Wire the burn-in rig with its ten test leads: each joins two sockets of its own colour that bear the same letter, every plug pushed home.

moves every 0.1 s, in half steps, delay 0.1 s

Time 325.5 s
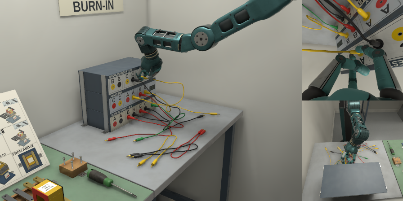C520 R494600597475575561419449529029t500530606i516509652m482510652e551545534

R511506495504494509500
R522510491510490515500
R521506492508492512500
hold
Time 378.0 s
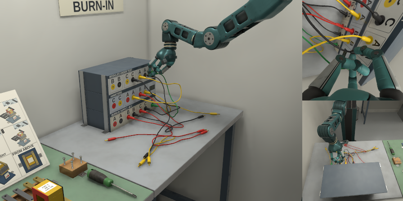C520 R502599605446582517438447557019t500530606i511506650m490506650e566548555

hold
hold
R498500501
hold
R501500502500502500500
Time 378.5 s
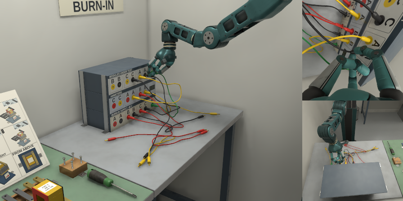C520 R502600605446582517438447557019t500530606i511506650m490506650e565547555

hold
hold
R496500504
R490500507
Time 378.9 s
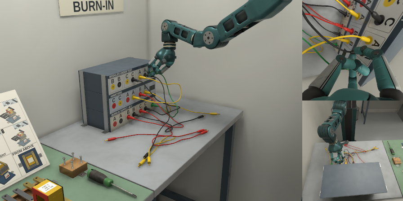C520 R502599605446582517438447558019t500530606i511506650m490506650e565547555

R489498510500500500500
R489498510
R493502504
hold
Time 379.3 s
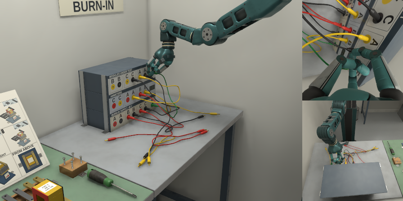C520 R500599606446582517438447558011t500529606i506503647m495503647e564544557

hold
hold
R500500500
hold
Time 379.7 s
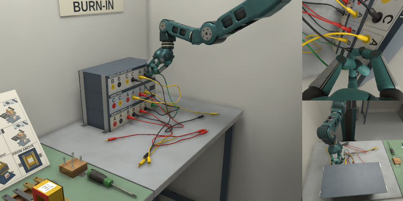C520 R500599606446582517438447558012t500530606i506503647m495503647e563543557

R502498499
R504494498
R508494494508502507500
R513498491520504517500
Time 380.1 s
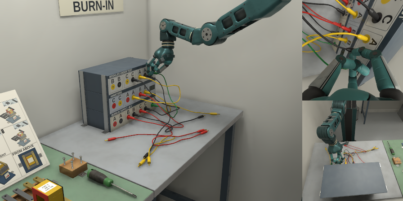C520 R500598606445582518438446557011t500529606i506503647m495503647e564544557

R515500490521504519500
R508498494511502513500
hold
R498502501500500500500
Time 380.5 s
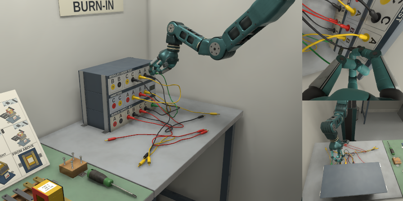C520 R502598605438573528446434552012t500530606i506503647m495503647e571557549

hold
hold
hold
hold
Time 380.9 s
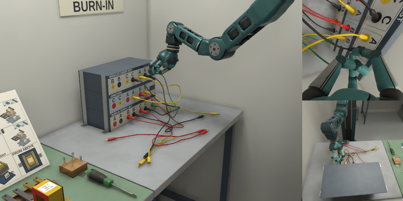C520 R502598605438573528446434552012t500530606i506503647m495503647e571557549

Ri500500503m500500502
Ri511507506m488507506
hold
hold
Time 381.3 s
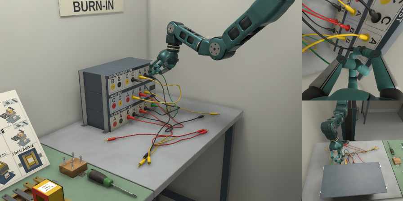C520 R502598605438573528446434552020t500529606i511506651m489506651e571557549

hold
hold
hold
hold
hold
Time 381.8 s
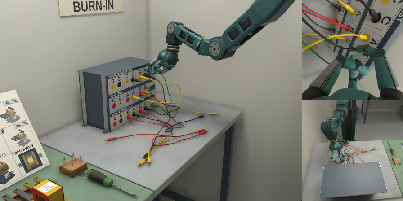C520 R502598605438573528446434552029t500530606i517510652m483510653e571557549

R499508498499500498500
R498516496498498496500
R498516496
R499514498
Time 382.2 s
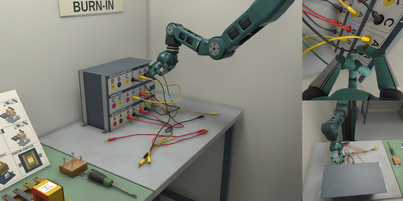C520 R502600604439574526444435552029t500530606i517510652m483510653e570557549

R499510498
hold
hold
hold
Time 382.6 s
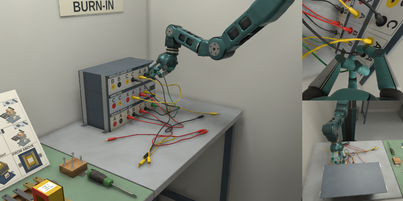C520 R502602604439574526444435552029t500530606i517510652m483510653e570557549

hold
Ri481489491m519489491
Ri478487486m522487486
Ri479488485m521488485
Ri479488485m521488485
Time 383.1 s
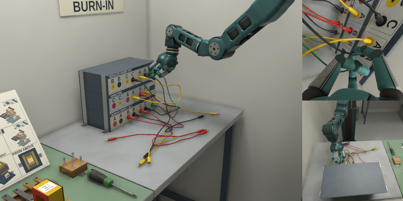C520 R502602604439574527444435552021t500530606i511506650m489506650e570557549

Ri479488484m521488484
hold
hold
hold
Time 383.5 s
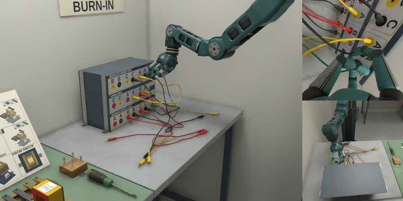C520 R502602604439574527444435552020t500530606i511506650m489506650e570557549

Ri479488485
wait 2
R500498500498500496500
R498496501494500492500
R495494503493500490500
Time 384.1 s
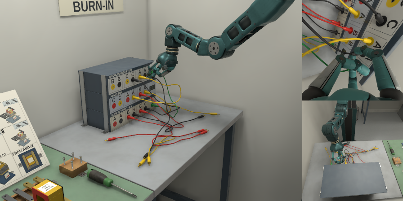C520 R502601604440576526443437553020t500529606i511506650m489506650e570556549

R496494504494500492500
R496496504495500494500
R493498504
R491498504499500498500
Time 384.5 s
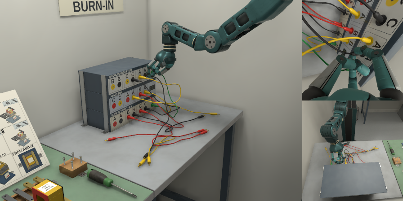C520 R501601605445580522440443556020t500530606i511506650m489506650e566551552

R492500506
hold
hold
hold
R491500504
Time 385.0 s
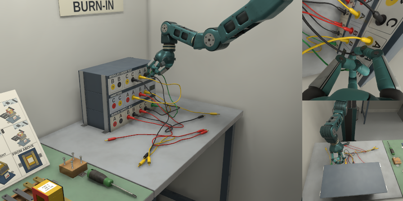C520 R501601605445581522439444556020t500530606i511506650m489506650e565549553

R487500506
R487500509
R490500507
hold
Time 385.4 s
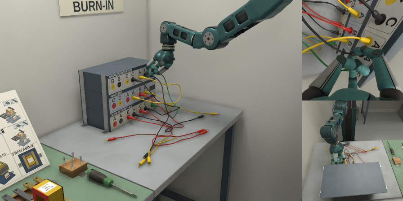C520 R500601605445581522439444556020t500530606i511506649m489506650e564548554

hold
hold
Ri511506499m489506499
Ri511506498m489506498
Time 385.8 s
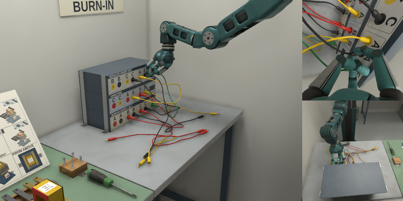C520 R500601606445581522439444556020t500530606i511506649m489507650e564547554

Ri511506498m489506498
Ri507504501m493504501
Ri500500504m501500504
Ri496498504m504497504
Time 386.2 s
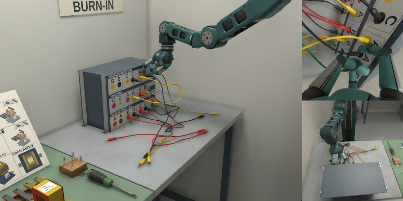C520 R499601606445581522439443556037t500529606i522513648m478513648e564547554

Ri495497503m505497503
hold
hold
hold
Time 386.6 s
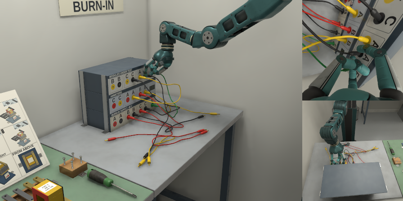C520 R499601606445581522439443556031t500530606i518510652m482510652e564547554

hold
hold
R514502493506500508500
R524502486511500513500
R521502487507500510500
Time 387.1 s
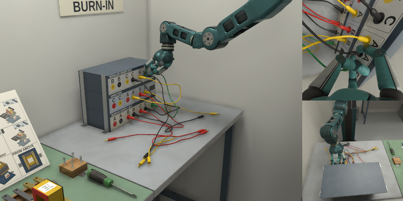C520 R500601606443579523441441555030t500530606i517510652m482510652e566550553

hold
hold
hold
hold
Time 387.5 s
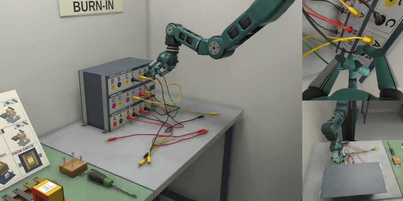C520 R502600604440575526444437553030t500530606i517510652m482510652e570556549

hold
Ri482490493m517490494
Ri479488487m521488487
Ri479488486m521488486
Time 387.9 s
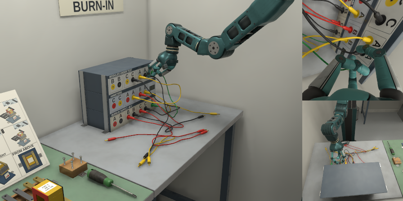C520 R502601604440575526443437553024t500530606i513508651m486508651e570556549

Ri479488484m521488484
hold
hold
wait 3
R492498506
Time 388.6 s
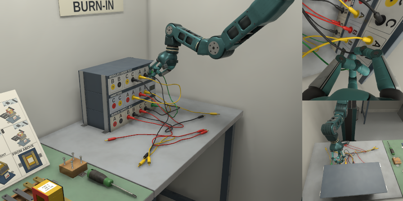C520 R502601604440575526443437553019t500530606i510506650m490506650e570556549

R483498511
R478496513
R475494517
R475494517
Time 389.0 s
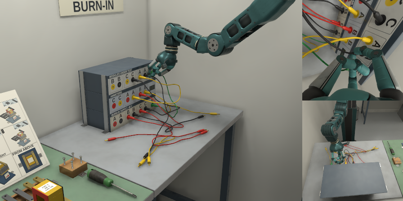C520 R501601605441576525443438554018t500530606i510506649m490506649e568554551

R475496517
hold
hold
hold
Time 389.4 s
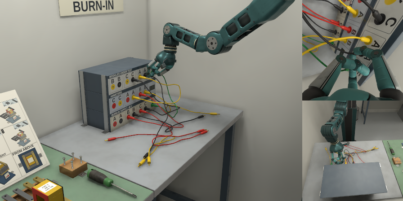C520 R500601605441577525443438554018t500530606i510506649m490506649e567552552

R487496509
R492498506
R496498504
R499498503
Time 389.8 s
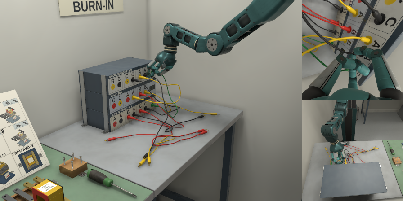C520 R500601605440576525443437553018t500529606i510506649m490506649e568553551

R499498503
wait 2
Ri511506498m489506498
hold
R499498503i511506498m489506498
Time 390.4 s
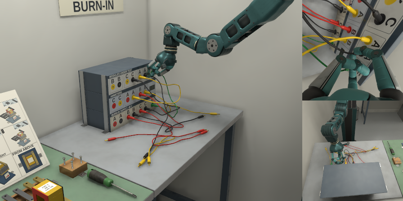C520 R501601605440576526443437553019t500530606i511506648m490506648e568554551

Ri508505502m493504502
Ri501501504m500500504
Ri497498504m503498504
Ri496497503m504498503
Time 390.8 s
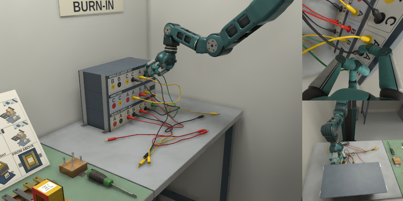C520 R501601606440575526443437553036t500530606i522513649m479512649e568554551

hold
Ri498499501
hold
hold
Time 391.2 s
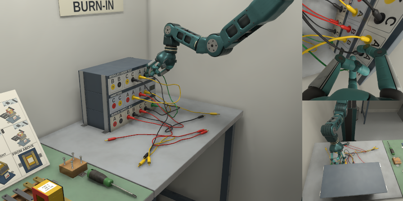C520 R501601606440575526443437553031t500530606i518510652m482510652e568554551

hold
R516480492510500511500
R534460483521498521500
R532466457523486520500
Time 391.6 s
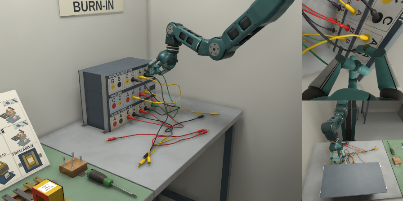C520 R503598605436571530447431549030t500530606i517510652m483510652e571557549

R518482428520470512500
R504504411516458505500
R495520404515452499500
R494526407516450496500
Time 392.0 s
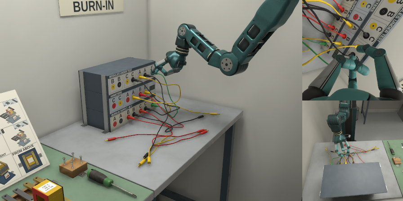C520 R506595589424561522444421526030t500529606i517510652m483510652e580570537

R495524411515448495500
R495522415514446493500
R495522418515446490500
R494520420515446490500
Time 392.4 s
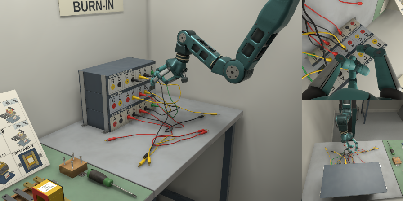C520 R505601568423564498436423492030t500530606i517510652m483510652e583575528

R492520421513446491500
R491520420513446489500
R490520418513446489500
R490522413510446488500
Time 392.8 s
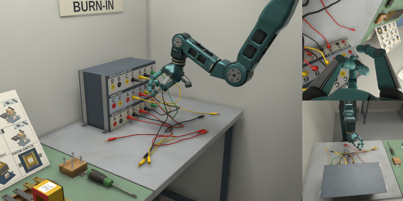C520 R503605550434571476441431458030t500530606i517510652m483510652e582576522

R489526411509446487500
R487540417507448483500
R487558426504452480500
R490572449501460479500
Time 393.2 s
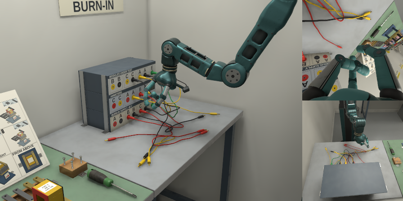C520 R501613531456579458456440433030t500530606i517510652m483510652e577575518

R493578477501470479500
R496554493499482485500
hold
R501500502
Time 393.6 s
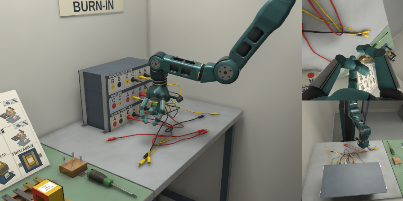C520 R500627525476584450463445425030t500530606i517510652m483510652e570572517

hold
hold
hold
hold
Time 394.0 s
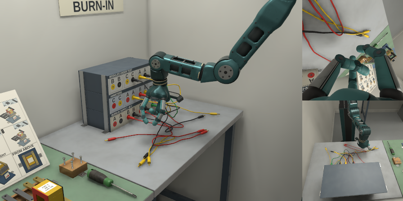C520 R501626525476584451463445425030t500530606i517510652m483510652e570571517

R502500499 B501500500
R506500495 B503500500
R510500493 B506500500
R512500492 B508500500
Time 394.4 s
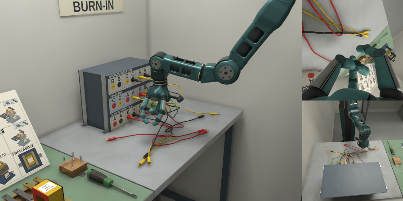C520 R501626525476584451463445425030t500530606i517510652m483510652e570572517

R513502491 B509500500
R517502489 B510500500
R518500487 B512500500
R521500485 B514500500
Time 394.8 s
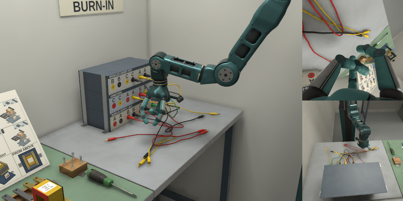C520 R501626525476584451463445425030t500529606i517510652m483510652e570574518

R523500484 B514500500
R523500484 B515500500
R524500481 B515500500
R526500480 B516500500
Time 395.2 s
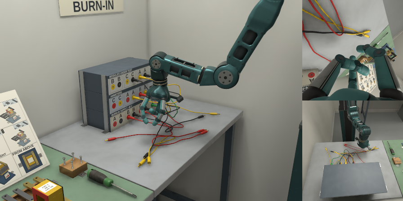C520 R501626525476584451463445425030t500530606i517510652m483510652e570577519

R527500482 B516500500
R525500483 B516500500
R523500484 B515500500
R523500484 B514500500
